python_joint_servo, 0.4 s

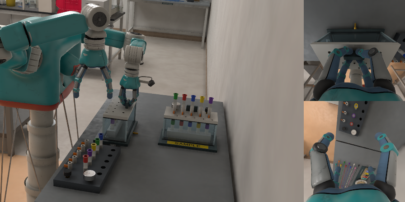R joints 82 107 -56 115 -63 103 -115, 319 -443 1165, 0 1 -100, 85 -53 -1, 119, tips 0 -66 123, 66 0 124, 0 66 123, -66 0 123. L joints 83 19 -69 93 -94 96 41, 376 -13 963, -6 4 -100, 66 -75 -7, 13, tips 0 13 121, 14 0 123, 0 -13 123, -13 0 123. Torso joints 462. Base. Camera 551 -1518 1555, -5 93 -36, 99 8 8
right.servo_j([1.430, 1.874, -0.979, 2.016, -1.096, 1.805, -2.006])
right.gripper.move(0.119)
right.move_thumb(0.000, -0.066, 0.123)
right.move_index(0.066, 0.000, 0.124)
right.move_middle(0.000, 0.066, 0.123)
right.move_ring(-0.066, 0.000, 0.123)
left.servo_j([1.453, 0.325, -1.198, 1.627, -1.634, 1.681, 0.717])
left.gripper.move(0.013)
left.move_thumb(0.000, 0.013, 0.121)
left.move_index(0.014, 0.000, 0.123)
left.move_middle(0.000, -0.013, 0.123)
left.move_ring(-0.013, 0.000, 0.123)
torso.move(0.462)
base.move(0.000, 0.000, 0.000)

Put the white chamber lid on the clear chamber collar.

right.servo_j([1.429, 1.873, -0.979, 2.015, -1.096, 1.805, -2.006])
right.gripper.move(0.118)
right.move_thumb(0.000, -0.066, 0.124)
right.move_index(0.067, 0.000, 0.123)
right.move_middle(0.000, 0.066, 0.124)
left.servo_j([1.451, 0.320, -1.201, 1.621, -1.636, 1.677, 0.715])
left.gripper.move(0.000)
left.move_thumb(0.000, -0.011, 0.104)
left.move_index(-0.025, -0.001, 0.085)
left.move_middle(0.001, 0.025, 0.085)
left.move_ring(0.025, -0.001, 0.086)
